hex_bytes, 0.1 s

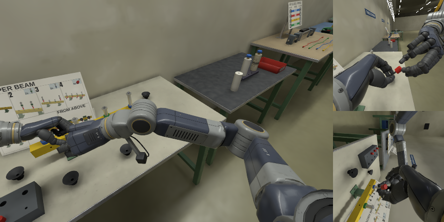R -258 375 311, -62 58 53, -70 -10 -71, 43, tips 15 18 125, 24 76 125, 7 76 126, -10 40 66, -21 39 60. L -299 405 342, 67 74 -5, -45 34 -83, 1, tips 15 -36 124, 24 -54 125, 6 -52 126, -10 -43 56, -22 -42 51. Base. Head -17 39. Camera 625, 0 63 77, 100 0 0

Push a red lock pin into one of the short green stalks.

8008038428008008008E3800800800800800800800800800800800800800800800800800800800800800FFF800800800800800800800800800800800800800800800800800800800800
